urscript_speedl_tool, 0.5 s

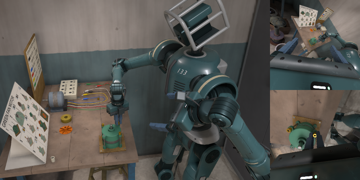R -88 864 1119, 0 100 0, 84 0 55, 11. L 88 468 666, -64 43 63, 49 -40 77, 110. Base. Camera 973, 0 51 86, 100 0 0

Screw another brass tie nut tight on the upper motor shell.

speedl(in_tool([0.000, 0.000, 0.000, 0.00, 0.00, -0.85]), a=5) # right
rq_move(195) # right
speedl(in_tool([0.000, 0.000, 0.000, 0.00, 0.00, 0.00]), a=5) # left
rq_move(0) # left
set_base([0.000, 0.000, 0.000])
